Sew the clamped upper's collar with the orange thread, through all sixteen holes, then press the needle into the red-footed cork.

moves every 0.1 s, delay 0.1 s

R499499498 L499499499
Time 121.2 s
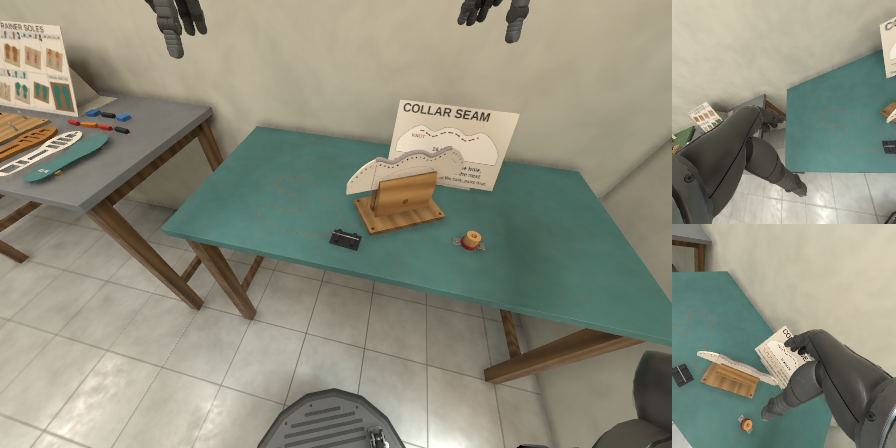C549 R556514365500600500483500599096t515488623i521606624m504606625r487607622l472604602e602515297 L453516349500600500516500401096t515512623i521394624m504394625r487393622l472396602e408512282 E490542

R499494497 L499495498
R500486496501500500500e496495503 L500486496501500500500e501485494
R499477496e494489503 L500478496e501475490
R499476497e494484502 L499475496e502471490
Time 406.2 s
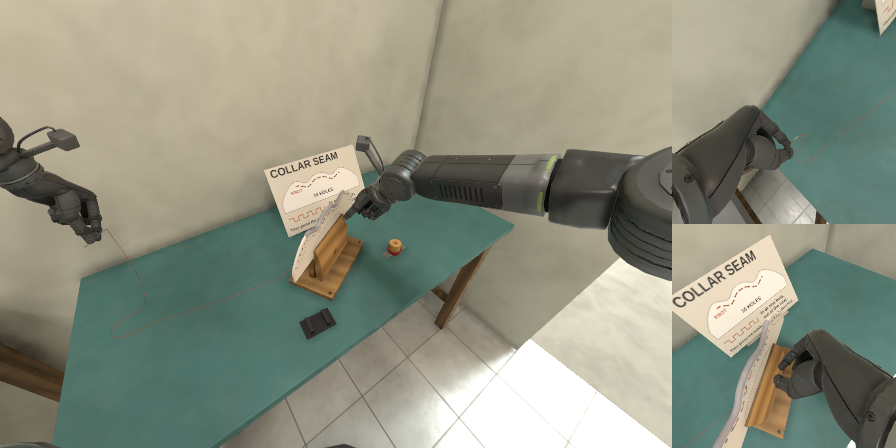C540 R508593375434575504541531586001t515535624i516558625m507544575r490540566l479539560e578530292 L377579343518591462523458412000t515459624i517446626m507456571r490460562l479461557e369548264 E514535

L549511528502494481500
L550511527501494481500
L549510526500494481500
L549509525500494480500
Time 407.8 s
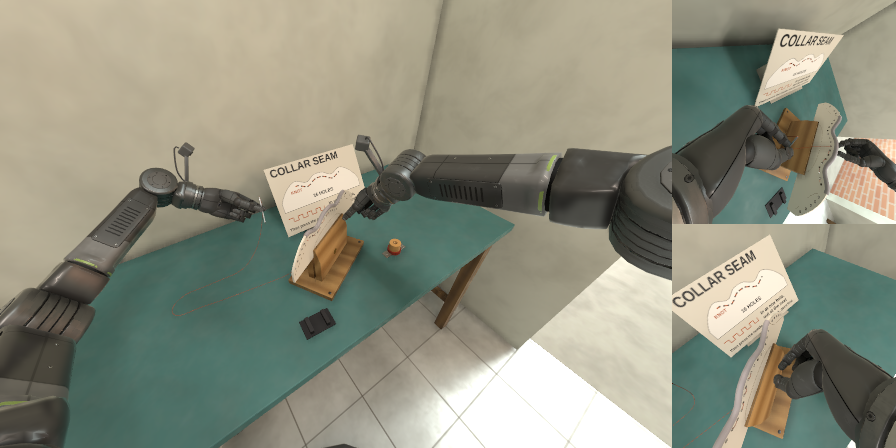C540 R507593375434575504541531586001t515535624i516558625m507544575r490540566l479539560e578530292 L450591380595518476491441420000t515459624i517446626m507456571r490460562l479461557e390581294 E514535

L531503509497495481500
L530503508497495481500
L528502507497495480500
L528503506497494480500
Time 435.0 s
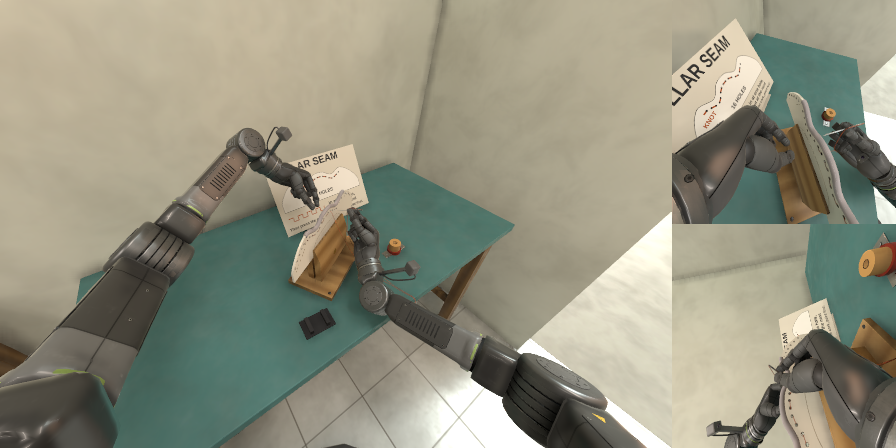C540 R510593377448435555540538583000t514539625i517551626m507544571r490540563l479540556e576604277 L483595389547576455458474413000t515464625i516442626m506456574r491460566l478461560e423571319 E514535

hold
hold
R501498499
R502498499
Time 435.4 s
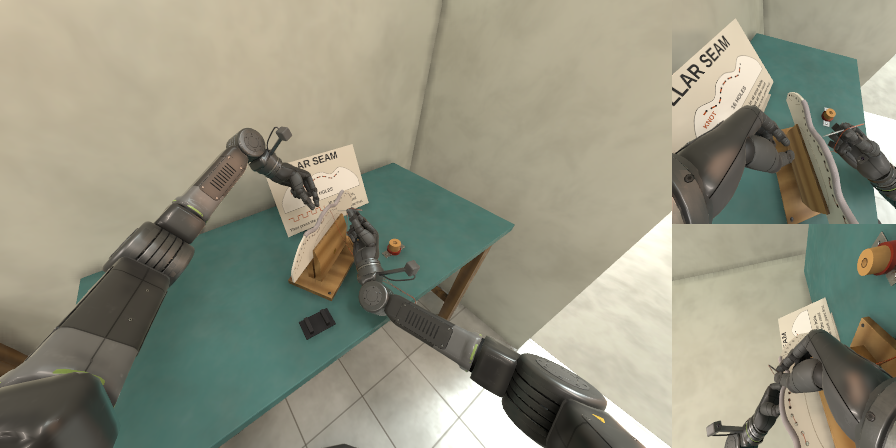C540 R510593377448435555540539583000t514539625i517551626m507544571r490540563l479540556e576604276 L483595389547576455458474413000t515464625i516442626m506456574r491460566l478461560e423571319 E514535

hold
R502499499
hold
hold
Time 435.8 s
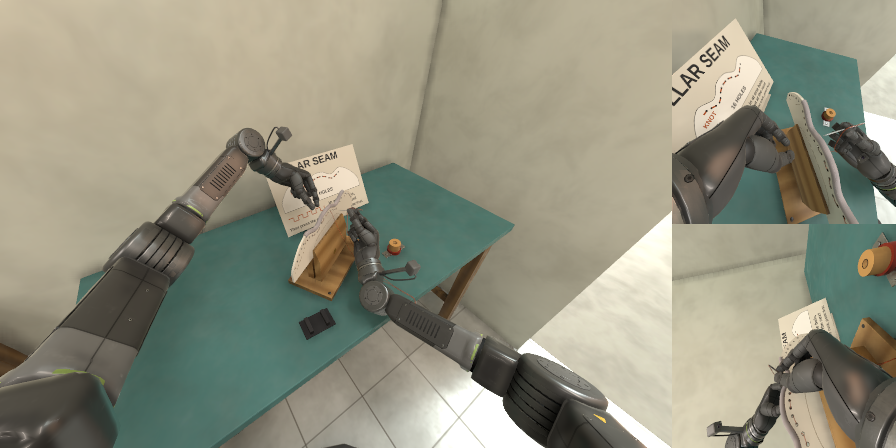C540 R510593377448435555540539583000t514539625i517551626m507544571r490540563l479540556e577604276 L483595389547576455458474413000t515464625i516442626m506456574r491460566l478461560e423571319 E514535

hold
hold
hold
hold
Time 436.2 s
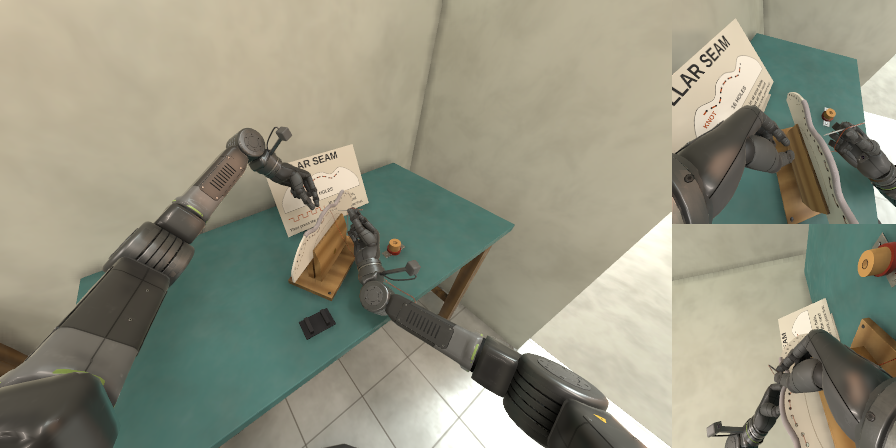C540 R510593377448435555540539583000t514539625i517551626m507544571r490540563l479540556e577604276 L483595389547576455458474413000t515464625i516442626m506456574r491460566l478461560e423571319 E514535

hold
hold
hold
hold
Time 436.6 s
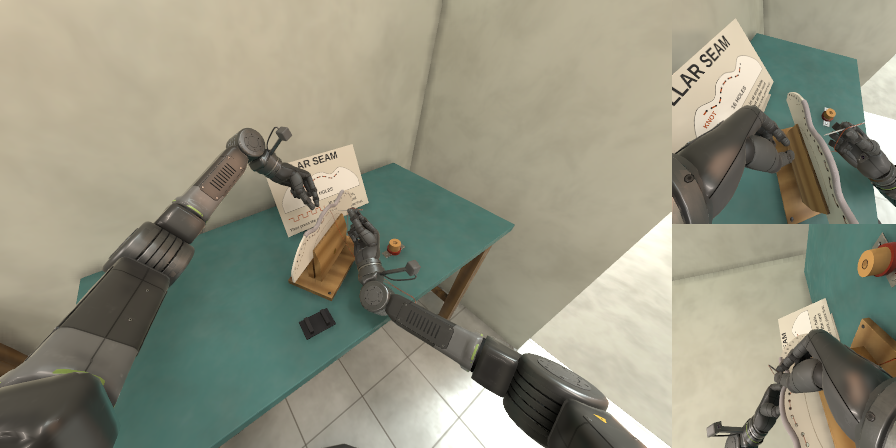C540 R510593377448435555540539583000t514539625i517551626m507544571r490540563l479540556e577604276 L483595389547576455458474413000t515464625i516442626m506456574r491460566l478461560e423571319 E514535

hold
hold
hold
hold
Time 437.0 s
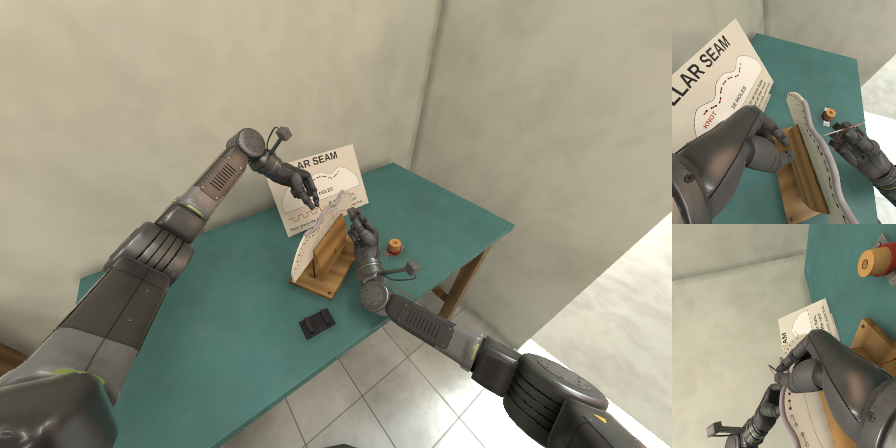C540 R510593377448435555540539583000t514539625i517551626m507544571r490540563l479540556e577604276 L483595389547576455458474413000t515464625i516442626m506456574r491460566l478461560e423571319 E514535

hold
hold
hold
hold
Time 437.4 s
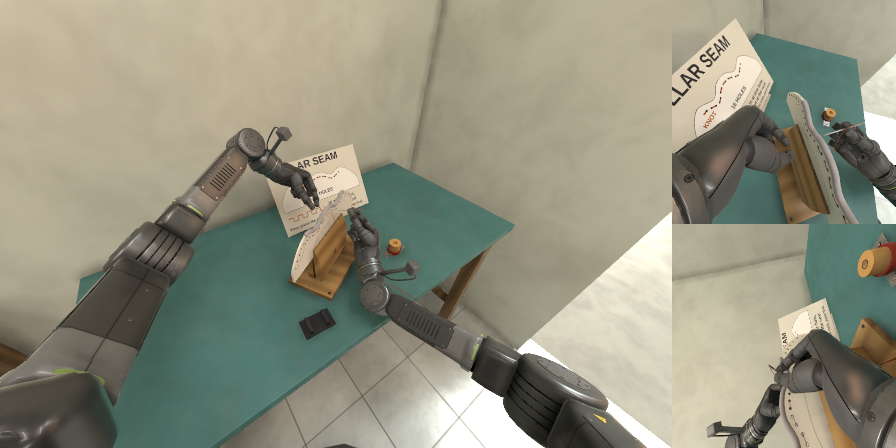C540 R510593377448435555540539583000t514539625i517551626m507544571r490540563l479540556e577604276 L483595389547576455458474413000t515464625i516442626m506456574r491460566l478461560e423571319 E514535

hold
hold
hold
hold
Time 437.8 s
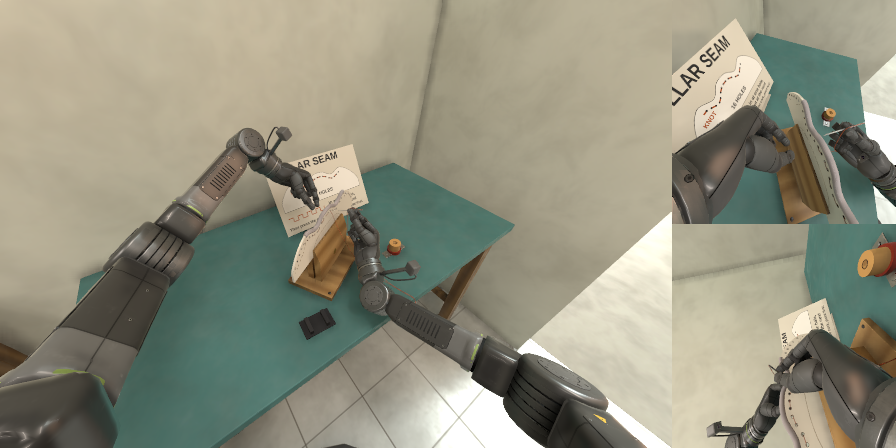C540 R510593377448435555540539583000t514539625i517551626m507544571r490540563l479540556e577604276 L483595389547576455458474413000t515464625i516442626m506456574r491460566l478461560e423571319 E514535

hold
hold
hold
hold
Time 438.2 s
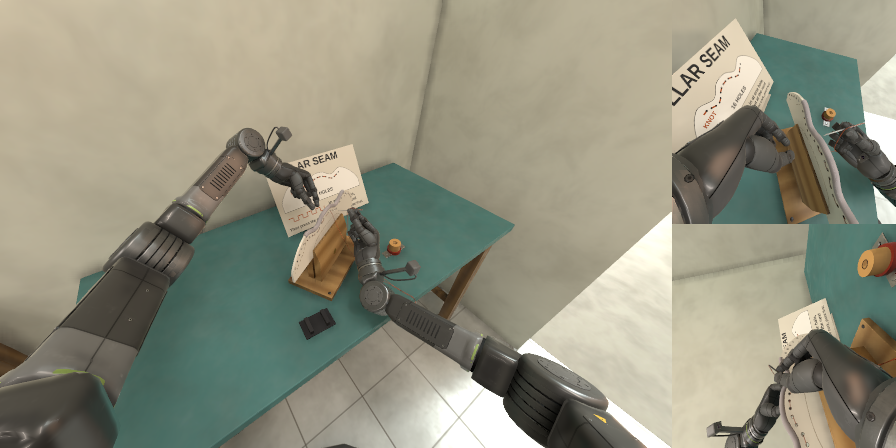C540 R510593377448435555540539583000t514539625i517551626m507544571r490540563l479540556e577604276 L483595389547576455458474413000t515464625i516442626m506456574r491460566l478461560e423571319 E514535

hold
hold
hold
hold
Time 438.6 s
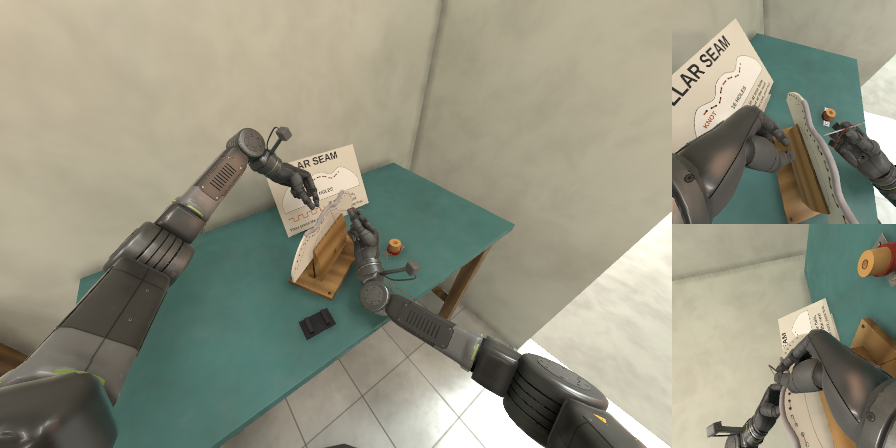C540 R510593377448435555540539583000t514539625i517551626m507544571r490540563l479540556e577604276 L483595389547576455458474413000t515464625i516442626m506456574r491460566l478461560e423571319 E514535

hold
hold
hold
hold
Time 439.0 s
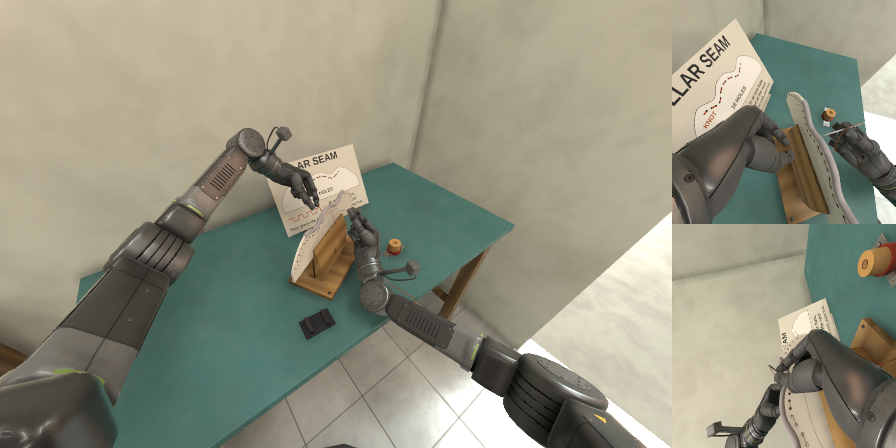C540 R510593377448435555540539583000t514539625i517551626m507544571r490540563l479540556e577604276 L483595389547576455458474413000t515464625i516442626m506456574r491460566l478461560e423571319 E514535

hold
hold
hold
hold
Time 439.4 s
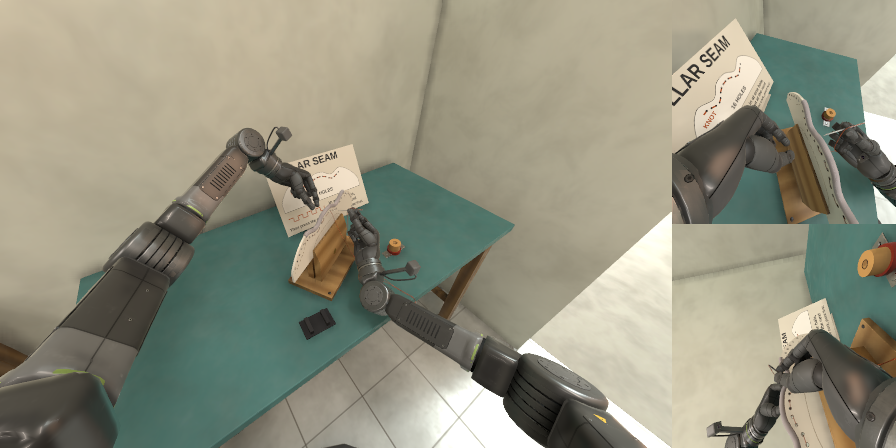C540 R510593377448435555540539583000t514539625i517551626m507544571r490540563l479540556e577604276 L483595389547576455458474413000t515464625i516442626m506456574r491460566l478461560e423571319 E514535

hold
hold
hold
hold
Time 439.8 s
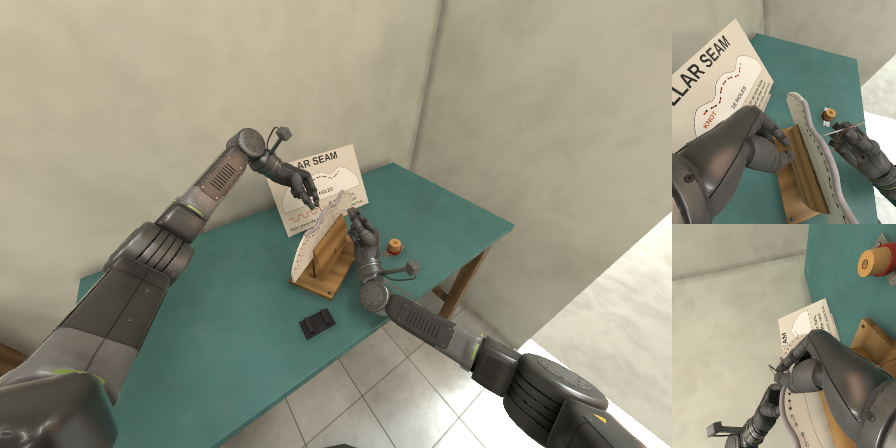C540 R510593377448435555540539583000t514539625i517551626m507544571r490540563l479540556e577604276 L483595389547576455458474413000t515464625i516442626m506456574r491460566l478461560e423571319 E514535

hold
hold
hold
hold
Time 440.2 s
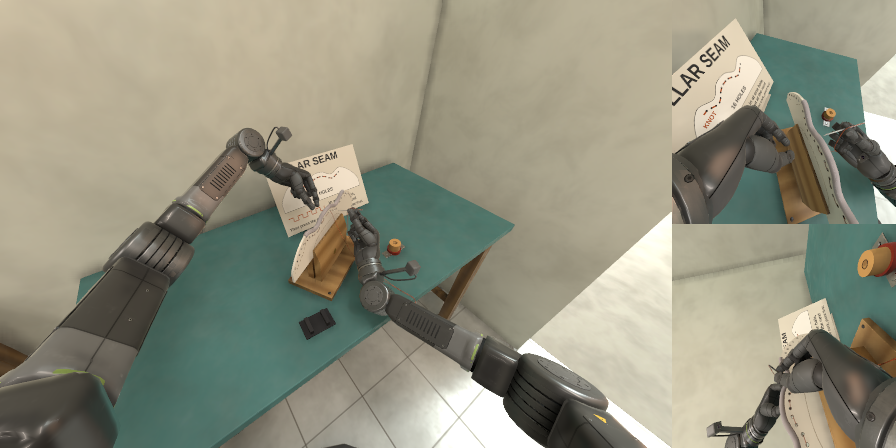C540 R510593377448435555540539583000t514539625i517551626m507544571r490540563l479540556e577604276 L483595389547576455458474413000t515464625i516442626m506456574r491460566l478461560e423571319 E514535

hold
hold
hold
hold
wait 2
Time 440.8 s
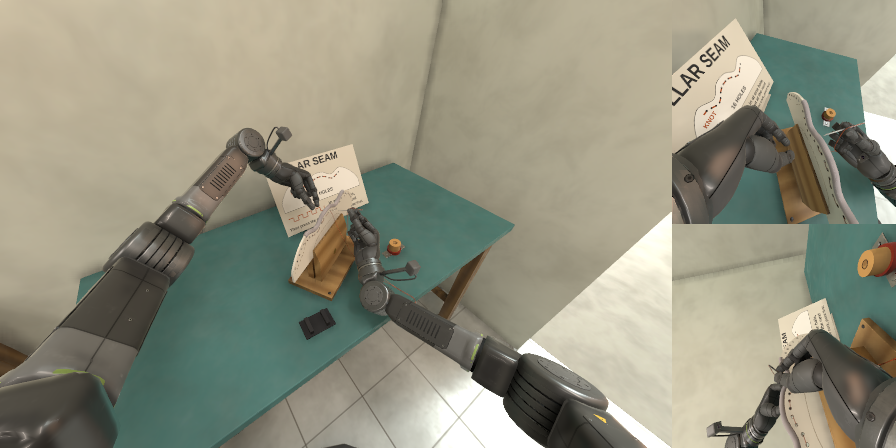C540 R510593377448435555540539583000t514539625i517551626m507544571r490540563l479540556e577604276 L483595389547576455458474413000t515464625i516442626m506456574r491460566l478461560e423571319 E514535

hold
hold
hold
R499499500502498502500
R497500502503495504500
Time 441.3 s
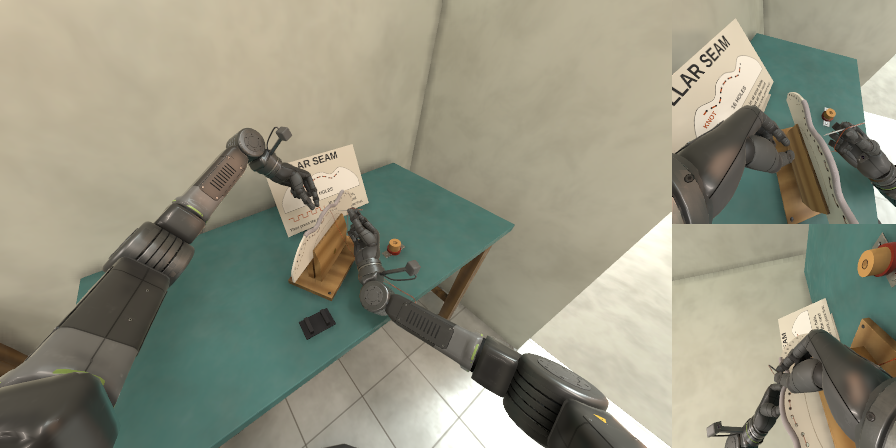C540 R510593377448435555540538583000t514539625i517551626m507544571r490540563l479540556e577604276 L483595389547576455458474413000t515464625i516442626m506456574r491460566l478461560e423571319 E514535

R496501502503493504500
R497501502502493504500
R499500501502495503500
R499499501501496502500
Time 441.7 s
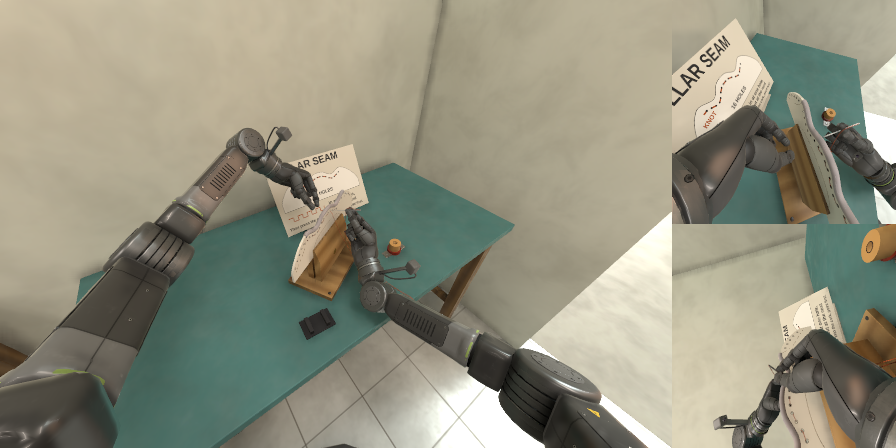C540 R509594378447430548530537588000t514539625i517551626m507544571r490540563l479540556e575603278 L483595389547576455458474413000t515464625i516442626m506456574r491460566l478461560e423571319 E514535

R498499501501498501500
R496500501
R495500500
R496500500
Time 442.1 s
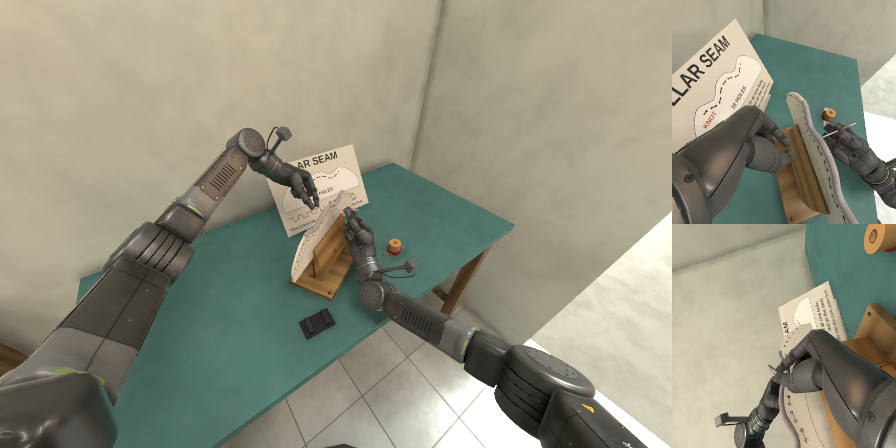C540 R507594379447429546527537589000t514539625i517551626m507544571r490540563l479540556e574602279 L483595389547576455458474413000t515464625i516442626m506456574r491460566l478461560e423571319 E514535

R499500499499499496500
R501501498497497492500
R502501497496495489500
R501501497496495488500e518489502
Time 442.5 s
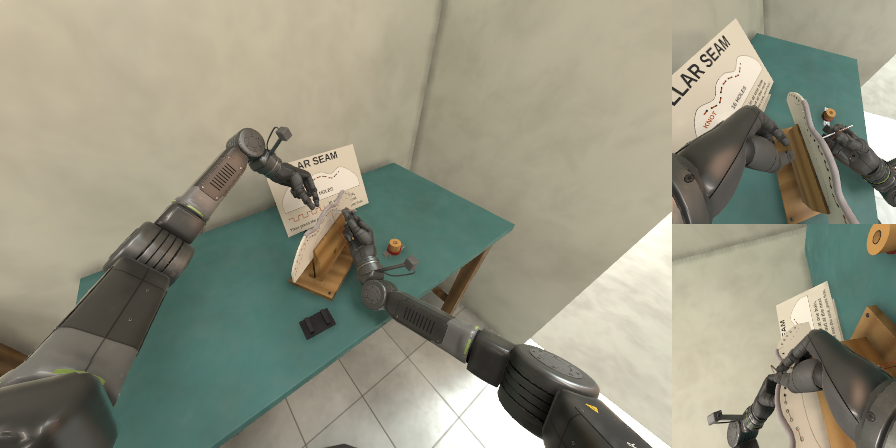C540 R506595379441434546528537589000t514539625i517551626m507544571r490540563l479540556e575601279 L483595389547576455458474413000t515464625i516442626m506456574r491460566l478461560e423571319 E514535

R501500498497495488500
R500499499497495488500
R499499499496495488500
R500499500497495489500
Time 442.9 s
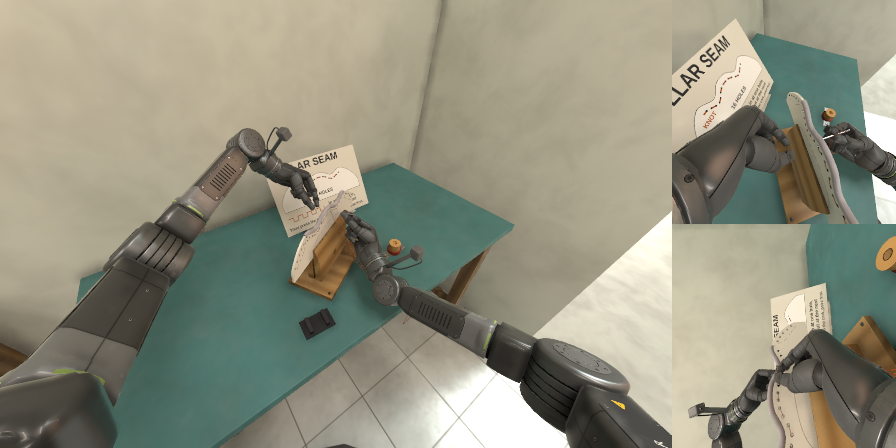C540 R506597378428447545528537589000t515539625i517551626m507544571r490540563l479540556e582597280 L483595389547576455458474413000t515464625i516442626m506456574r491460566l478461560e423571319 E514535

R500498499498496491500
R500498500498497493500
hold
hold
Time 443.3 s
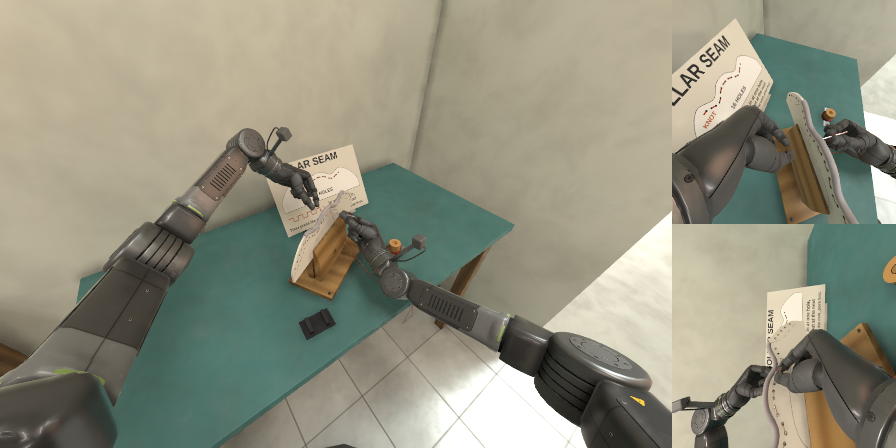C540 R505597379420457542527537589000t514539625i517551626m507544571r490540563l479540556e586594280 L483595389547576455458474413000t515464625i516442626m506456574r491460566l478461560e423571319 E514535

hold
hold
hold
hold
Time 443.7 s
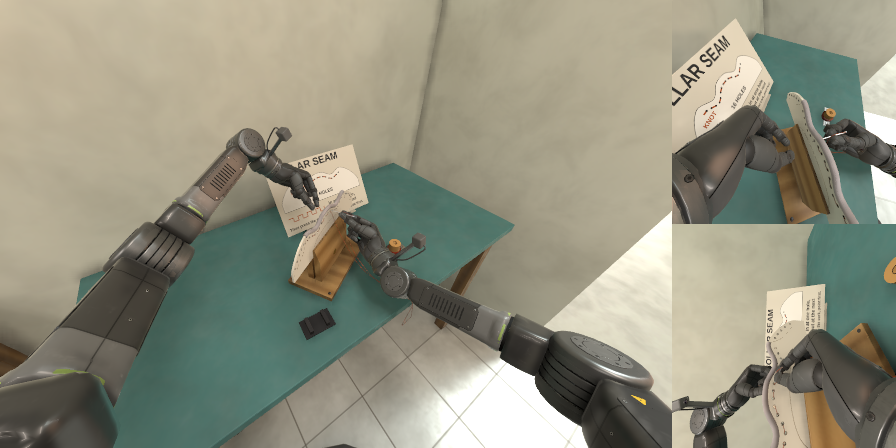C540 R505597379420458542527537589000t514539625i517551626m507544571r490540563l479540556e586593280 L483595389547576455458474413000t515464625i516442626m506456574r491460566l478461560e423571319 E514535

hold
hold
hold
hold
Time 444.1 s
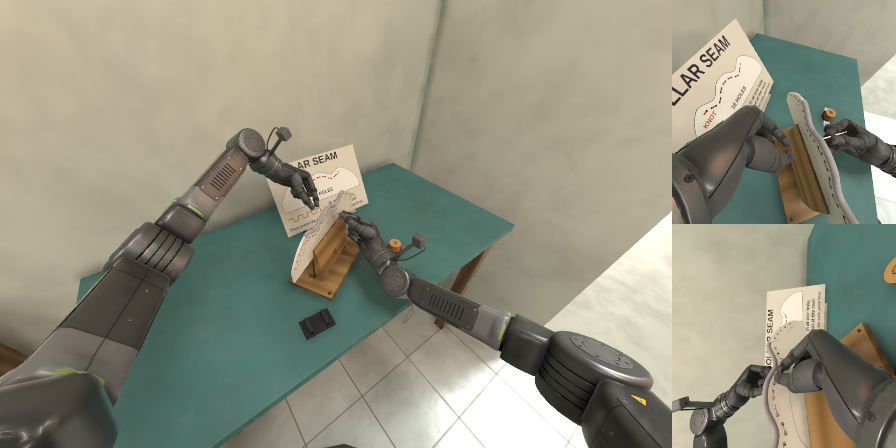C540 R505597379420458542527537589000t514539625i517551626m507544571r490540563l479540556e586593280 L483595389547576455458474413000t515464625i516442626m506456574r491460566l478461560e423571319 E514535

hold
R497499500 L507498496502502505500
R494499502 L512497493504503509500
R491499503 L517497491505503511500
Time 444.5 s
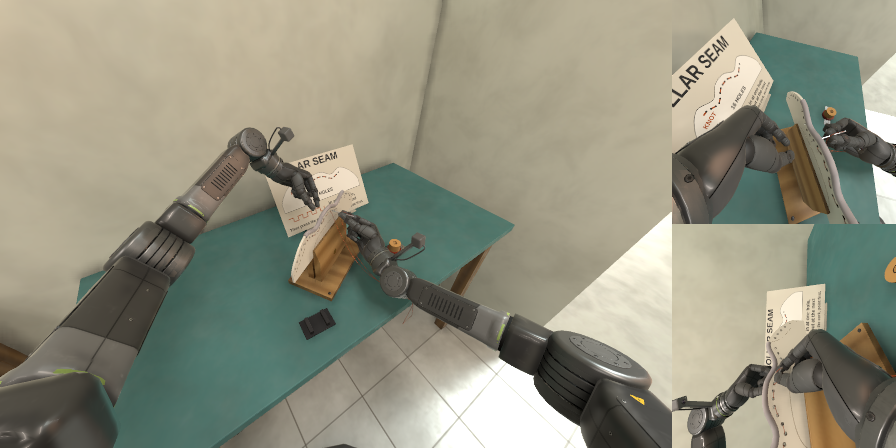C540 R504597379420458542527537589000t514538625i517551626m507544571r490540563l479540556e586593280 L484595389543578456458474413000t515464625i516442626m506456574r491460566l478461560e423571319 E514535

R491498503 L515497491505503511500
R492499502 L514498492505503510500
R494499502 L512497493505503508500
R496499501 L509498495503502506500
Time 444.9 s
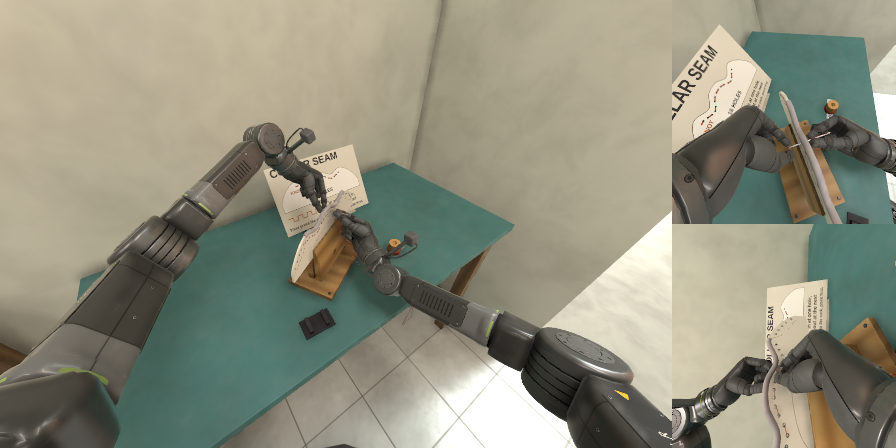C540 R501597381420457542527537589000t515538625i517551626m507544571r490540563l479540556e582594282 L489595386530587460458474413000t515464625i516442626m506456574r491460566l478461560e425569320 E514535

L506498496502501504500
R499498499
hold
hold
